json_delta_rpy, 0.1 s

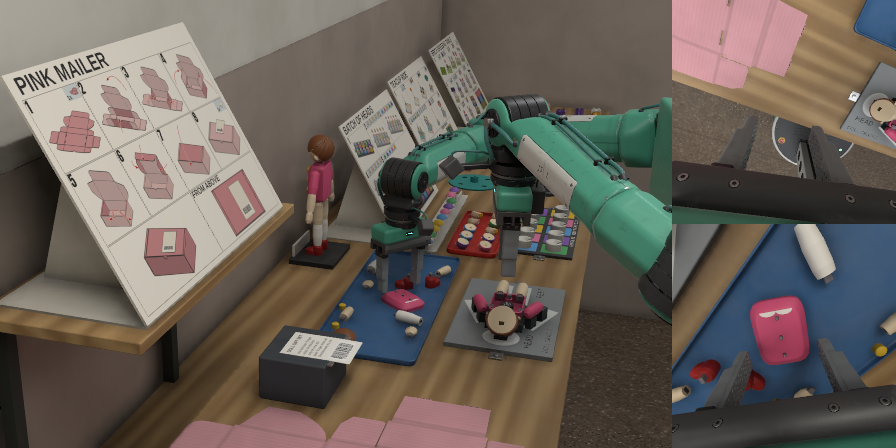R 607 -85 47, 1 0 -100, 75 66 0, 70. L 436 295 256, -1 0 -100, 1 -100 0, 54. Base. Camera 538 1589 773, 11 -93 -34, -99 -12 1

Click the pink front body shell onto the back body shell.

{"right": {"position": {"x": 0.3, "y": -1.0, "z": -6.9}}}
